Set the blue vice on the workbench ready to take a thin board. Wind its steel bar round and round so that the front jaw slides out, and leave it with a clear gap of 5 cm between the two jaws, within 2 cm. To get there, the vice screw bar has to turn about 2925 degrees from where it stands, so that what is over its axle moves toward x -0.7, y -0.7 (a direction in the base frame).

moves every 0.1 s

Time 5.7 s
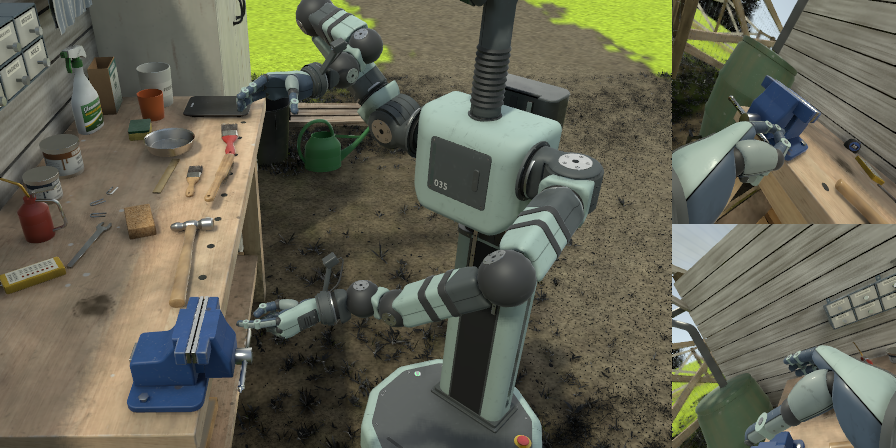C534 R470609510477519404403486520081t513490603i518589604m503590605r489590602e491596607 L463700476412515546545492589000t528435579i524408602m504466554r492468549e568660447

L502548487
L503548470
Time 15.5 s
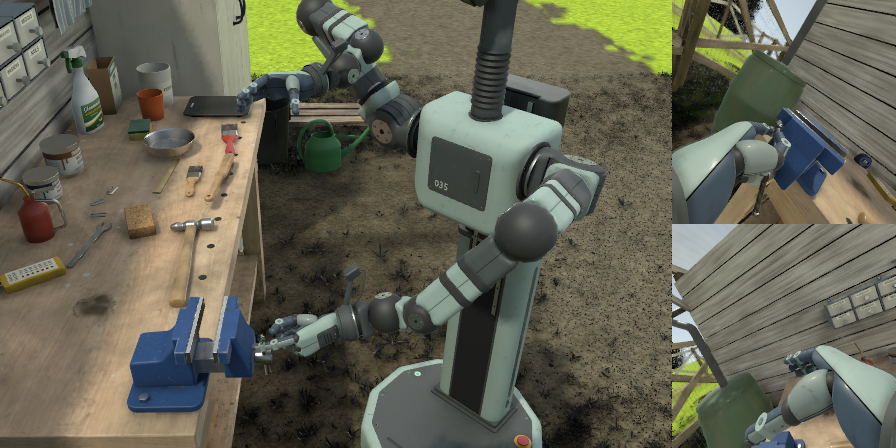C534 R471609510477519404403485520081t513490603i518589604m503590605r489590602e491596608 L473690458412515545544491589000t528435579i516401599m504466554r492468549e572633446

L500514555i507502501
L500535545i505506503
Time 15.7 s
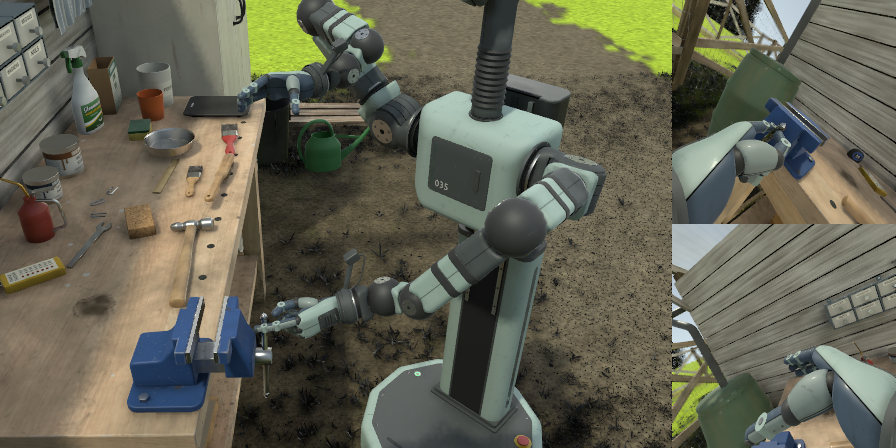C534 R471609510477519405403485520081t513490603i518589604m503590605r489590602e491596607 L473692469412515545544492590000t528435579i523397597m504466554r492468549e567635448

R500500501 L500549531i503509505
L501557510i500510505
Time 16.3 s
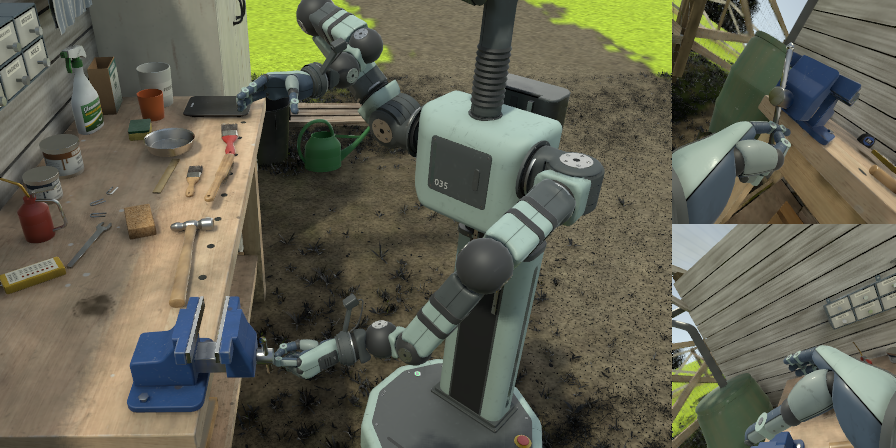C534 R470609510477519404403486520081t513490603i518589604m503590605r489590602e491596607 L473718465412515546545494589000t528435579i530417605m504466554r492468549e562658452

L503492444i494495499
L503471453i496493499
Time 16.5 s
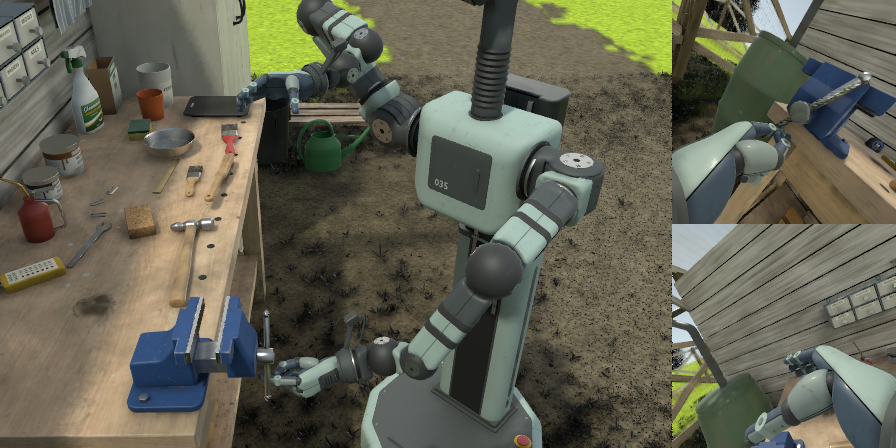C534 R470609511477519404403486520081t513490603i518589604m503590605r489590602e491596607 L473717455413515546546493589000t528435579i524423606m504466554r492468549e565656449

L503456467i497489498
L503447489i499489497
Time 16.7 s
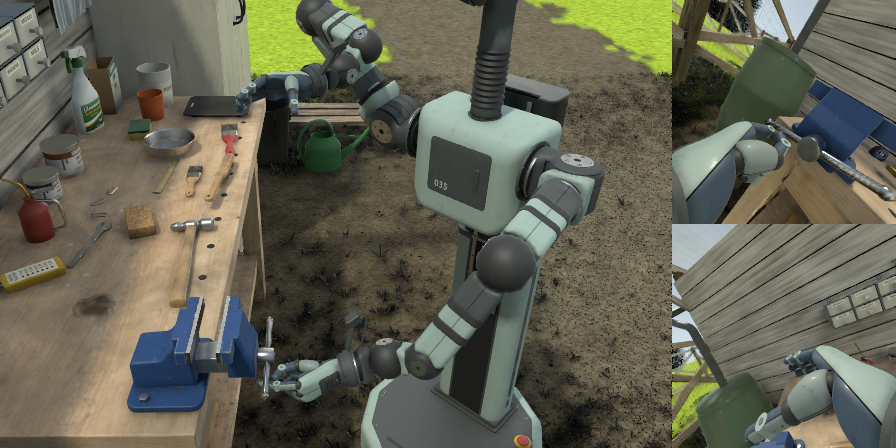C534 R470609510477519404403486520081t513490603i518589604m503590605r489590602e491596607 L473711448412515546545492589000t528435579i521420606m504466554r492468549e568648446

L503446511i500489496
R503499503 L502455531i502491497
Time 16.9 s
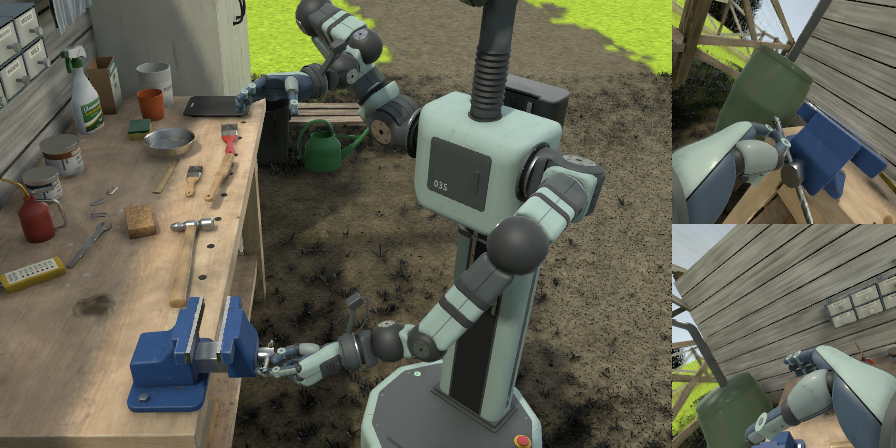C534 R470609509477519405403486520081t513490603i518589604m503590605r489590602e491596608 L474700447412515545545491589000t528435579i518413604m504466554r492468549e571638445

L501469547i504492497
L500491554i505496498
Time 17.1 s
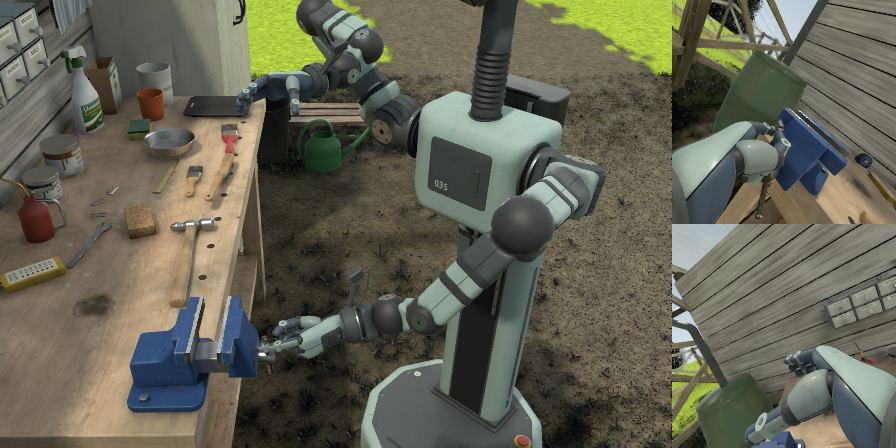C534 R471609510477519404403485520081t513490603i518589604m503590605r489590602e491596608 L474692454412515545544491589000t528435579i518403600m504466554r492468549e570631447

L500511554i506499500
L501532546i505502501
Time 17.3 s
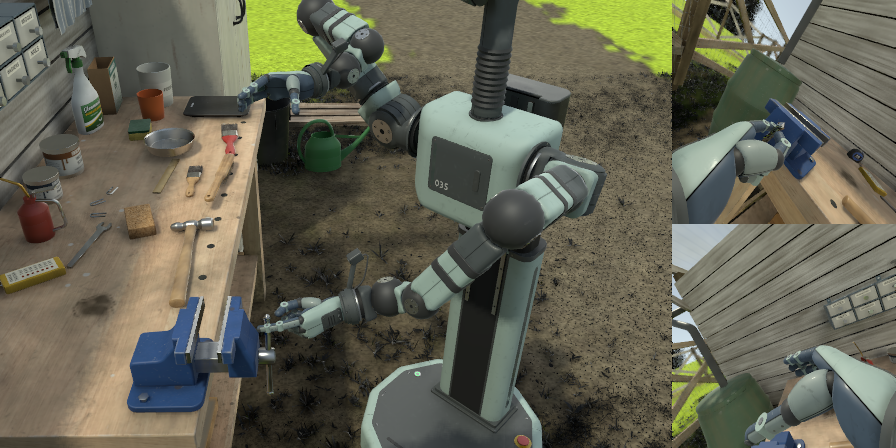C534 R471609510477519404403485520081t513490603i518589604m503590605r489590602e491596607 L474691468412515545544492590000t528435579i524396596m504466554r492468549e566632450

L501544534i503506503
L500535520i499507504
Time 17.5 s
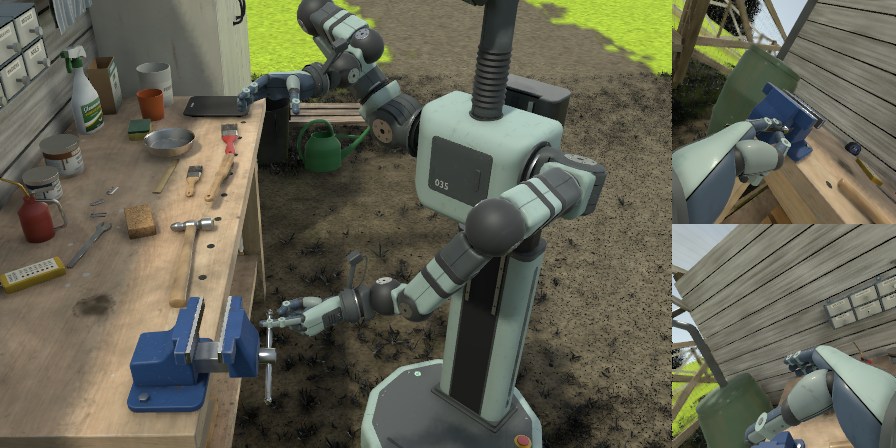C534 R471609510477519404403485520081t513490603i518589604m503590605r489590602e491596607 L474697474412514545544493590000t528435579i530396595m504466554r492468549e561639453

L500517508i496508504
Li497507504
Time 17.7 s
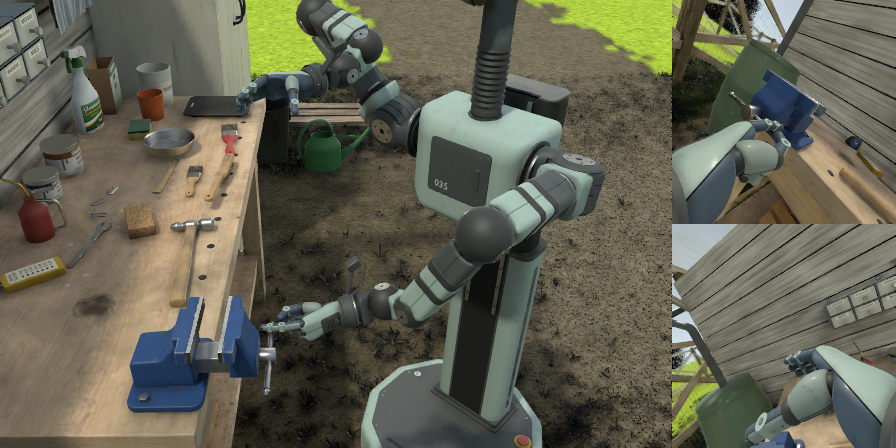C534 R470609510477519405403486520081t513490603i518589604m503590605r489590602e491596607 L474703478412515545545493589000t528435579i528401598m504466554r492468549e559642454

Li497507503
L503501500i498502501
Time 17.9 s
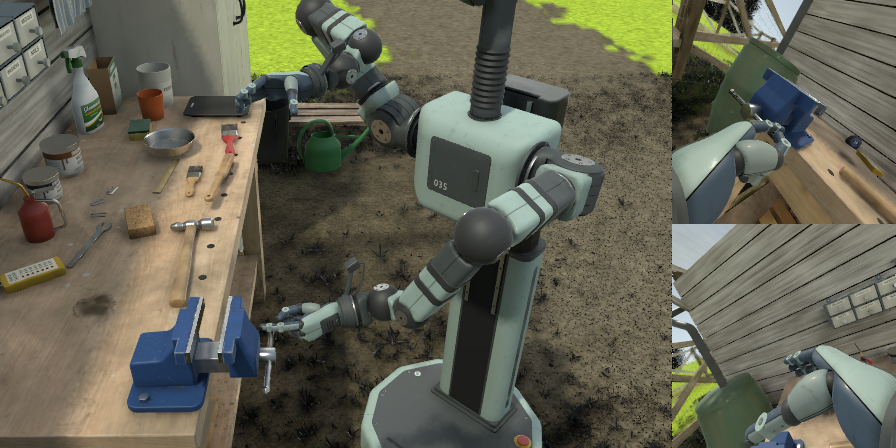C534 R470609510477519405403486520081t513490603i518589604m503590605r489590602e491596607 L474703478412515546545492589000t528435579i526406601m504466554r492468549e559642454

Li497503501
L502513496
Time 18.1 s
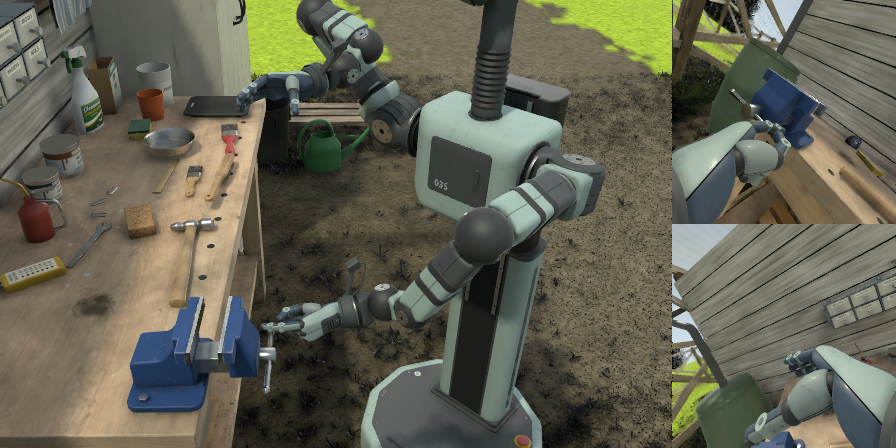C534 R470609510477519404403485520081t513490603i518589604m503590605r489590602e491596607 L474703478412515546545492589000t528435579i526407601m504466554r492468549e559643454

L502535489i497502501
L503546476i497501501
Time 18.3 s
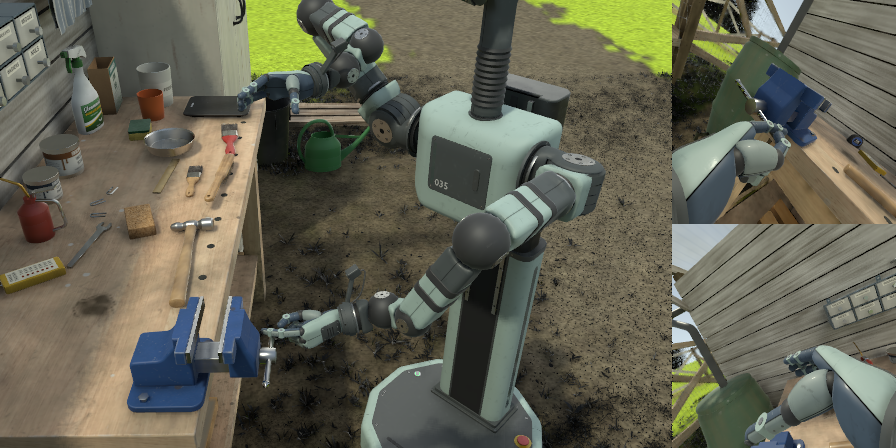C534 R471609511477519404403485520081t513490603i518589604m503590605r489590602e491596607 L474709476412515546545493589000t528435579i528412603m504466554r492468549e558648455

L503540460i494498500
L503522448i495496499
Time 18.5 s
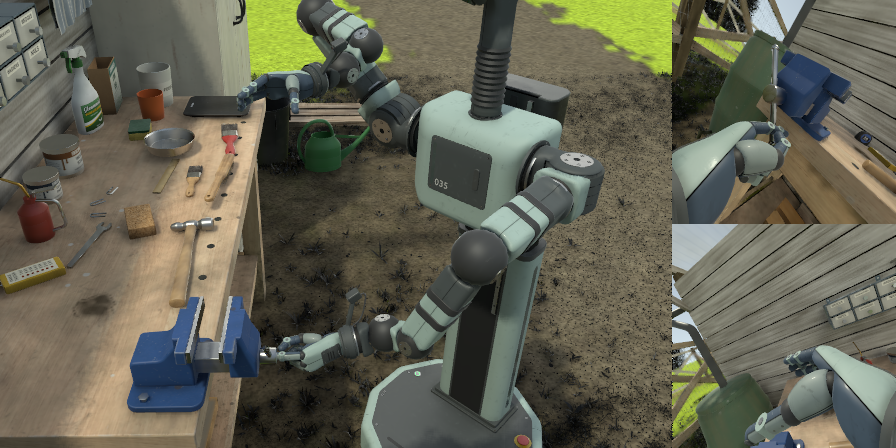C534 R470609511477519404403486520081t513490603i518589604m503590605r489590602e491596607 L474718469413515546546493589000t528435579i526415604m504466554r492468549e559655454

L503502443i496494499
L503481448i496492498
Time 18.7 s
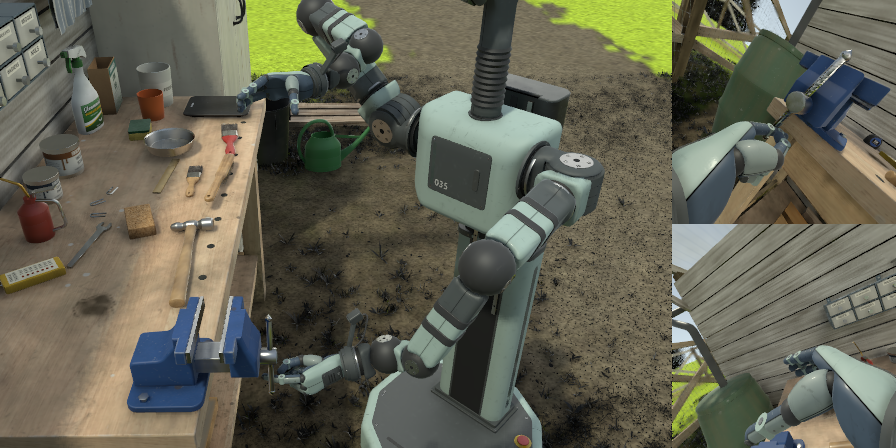C534 R470609510477519404403486520081t513490603i518589604m503590605r489590602e491596607 L475720460413515546546493589000t528435579i524417605m504466554r492468549e563656451

L503461458i498490497
L502449476i500489496
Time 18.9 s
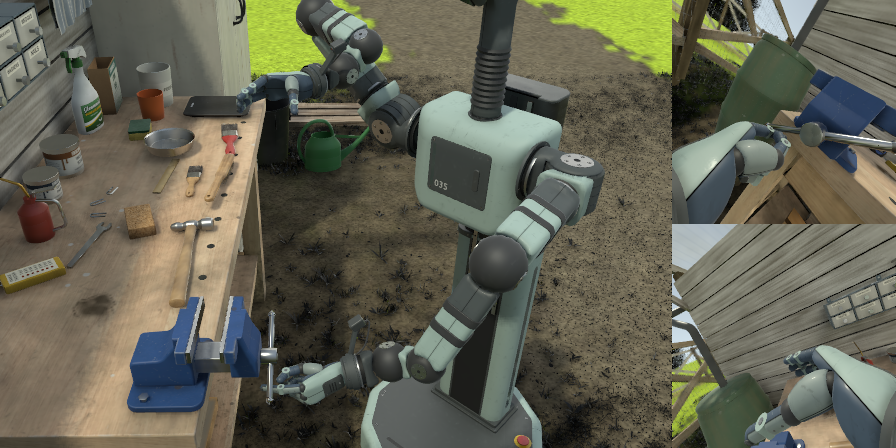C534 R470609510477519404403486520081t513490603i518589604m503590605r489590602e491596607 L475715450413516546545492589000t528435579i520416605m504466554r492468549e566650448

L502442497i501489496
L502446518i504492496
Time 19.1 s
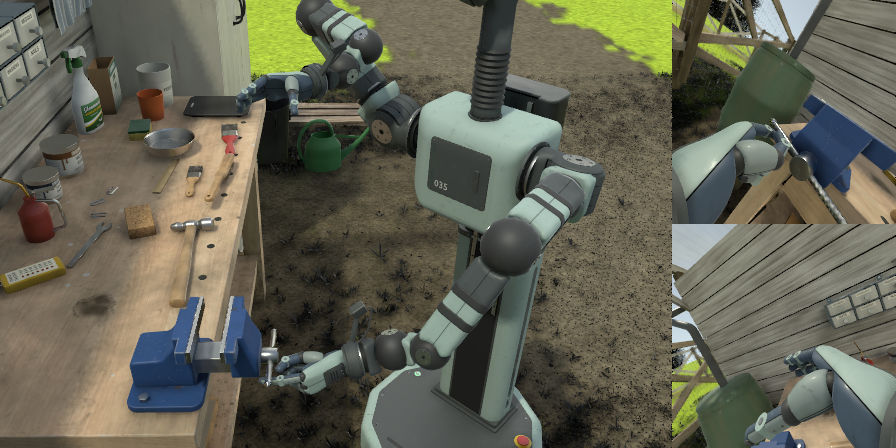C534 R470609510477519404403486520081t513490603i518589604m503590605r489590602e491596607 L476702447413516546545491589000t528435579i516408603m504466554r492468549e569639447

L501456536499500501500i506493497
L500474549i507496498
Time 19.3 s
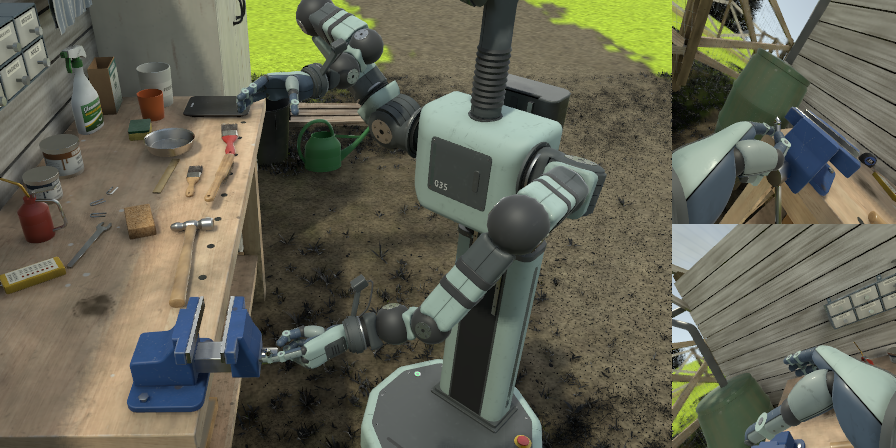C534 R470609510477519404403485520081t513490603i518589604m503590605r489590602e491596607 L476694451412515545544491589000t528435579i517403600m504466554r492468549e569631448

R501499502 L499494555i508499499
L500516552i507503501
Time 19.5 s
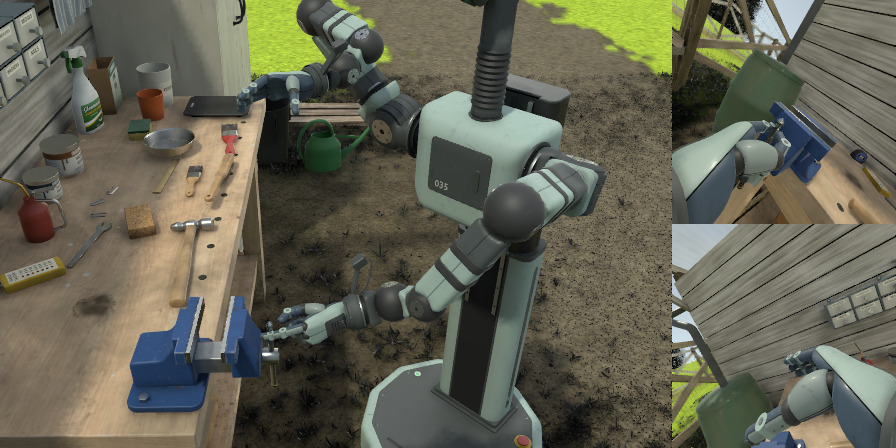C534 R471609510477519404403485520081t513490603i518589604m503590605r489590602e491596607 L476691465412515545544492589000t528435579i522394595m504466554r492468549e567629451

L500535543i505507504
L500548526i501510506
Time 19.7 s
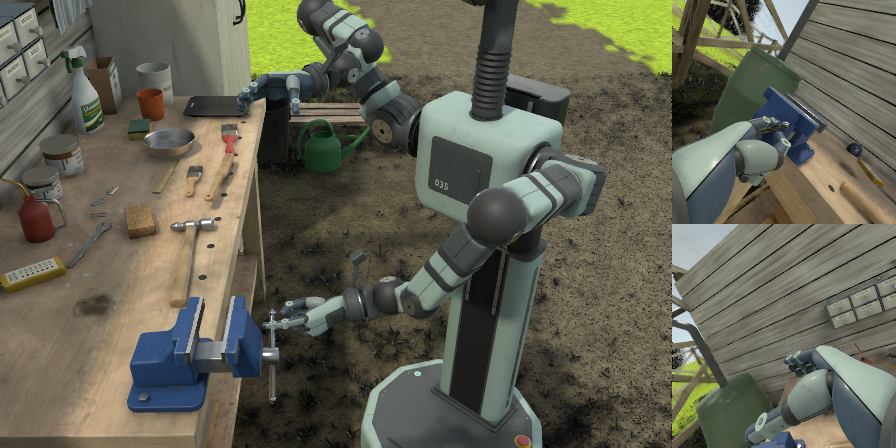C534 R471609510477519404403485520081t513490603i518589604m503590605r489590602e491596607 L476697474412515545544493590000t528435579i531394594m504466554r492468549e561635454

L501556506i497512507
L500547496i494509505
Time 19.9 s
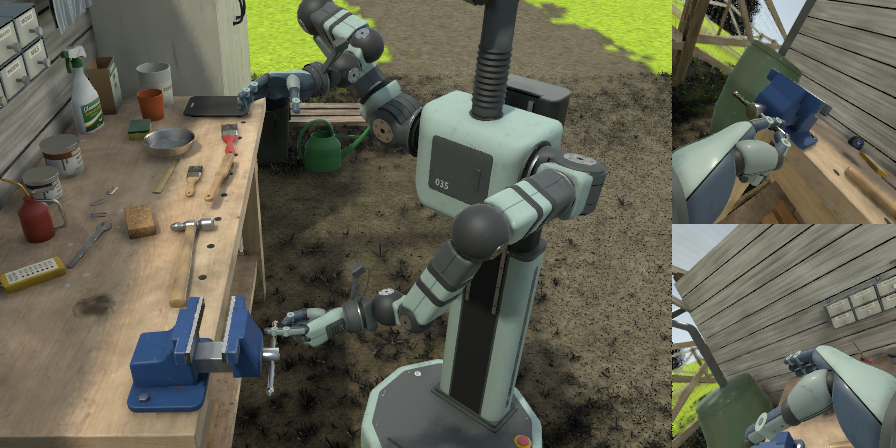C534 R471609511477519404403485520081t513490603i518589604m503590605r489590602e491596607 L476705476412515545544494589000t528435579i535400597m504466554r492468549e557645456

L500526496i491507504
Li493505503
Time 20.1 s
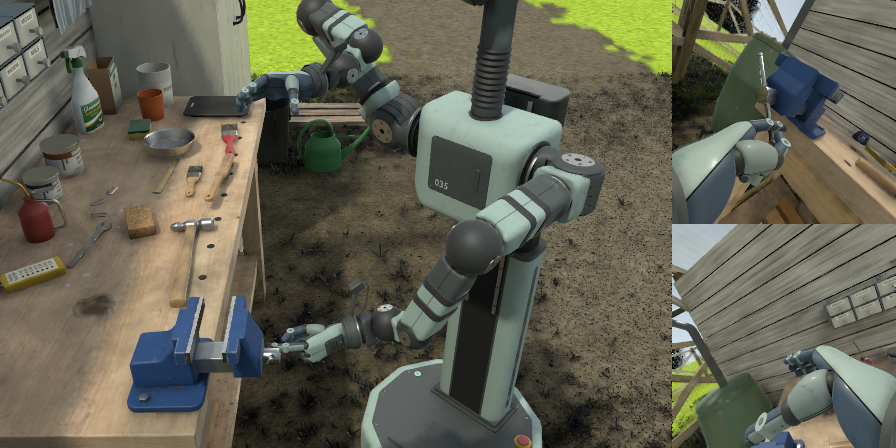C534 R470609510477519405403486520081t513490603i518589604m503590605r489590602e491596607 L476714475412516545545493589000t528435579i531406600m504466554r492468549e556650457

Li494503502
R504498503 Li497499500
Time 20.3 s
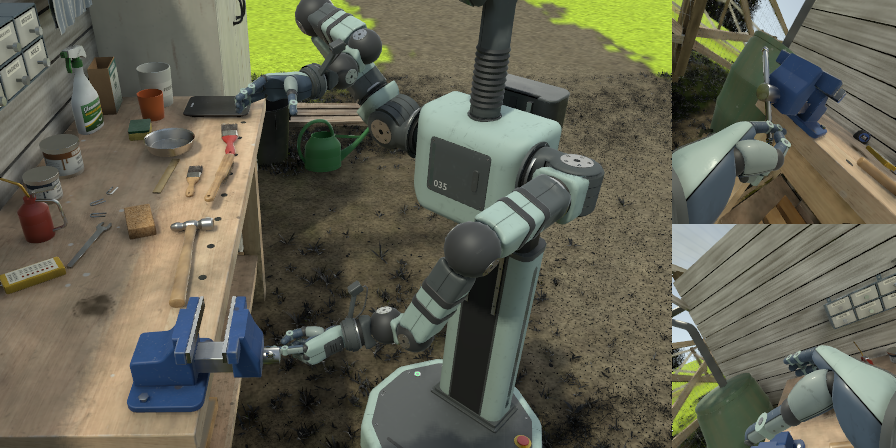C534 R470609510477519405403486520081t513490603i518589604m503590605r489590602e491596607 L475715474412516546545492589000t528435579i526410603m504466554r492468549e556650457

hold
hold
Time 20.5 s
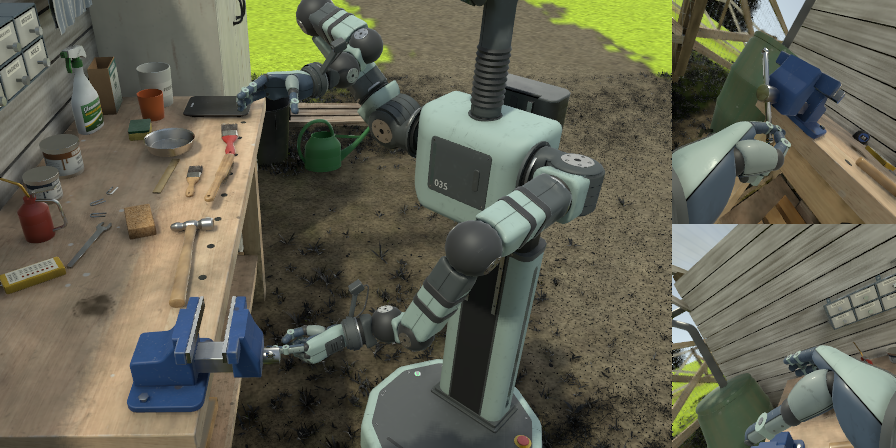C534 R470609510477519404403486520081t513490603i518589604m503590605r489590602e491596608 L476715475412516546545492589000t528435579i524409602m504466554r492468549e556650457

L501500499
L501500499
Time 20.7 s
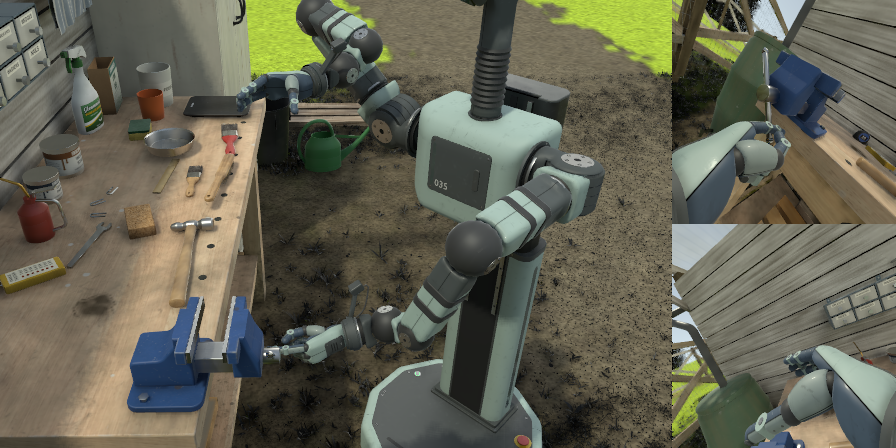C534 R470609510477519404403486520081t513490603i518589604m503590605r489590602e491596608 L476715475412516546545492589000t528435579i524408602m504466554r492468549e557650457

L501500499
R503499500
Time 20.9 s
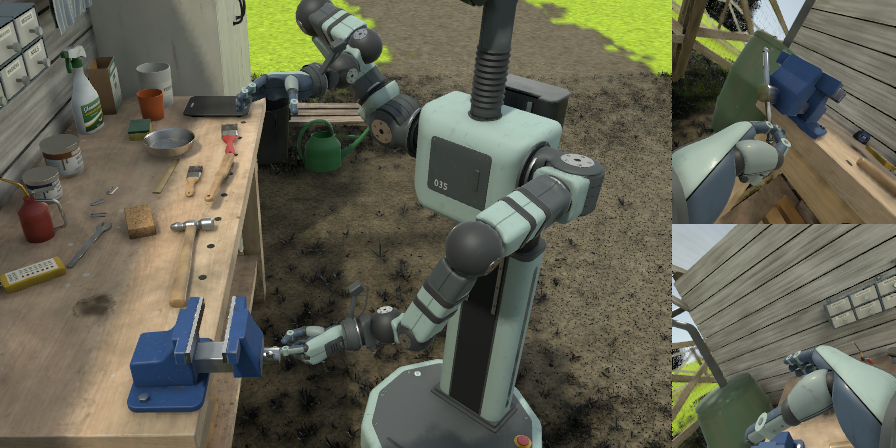C534 R470609510477519404403486520081t513490603i518589604m503590605r489590602e491596608 L476715474412516546545492589000t528435579i524408602m504466554r492468549e557650457

hold
hold
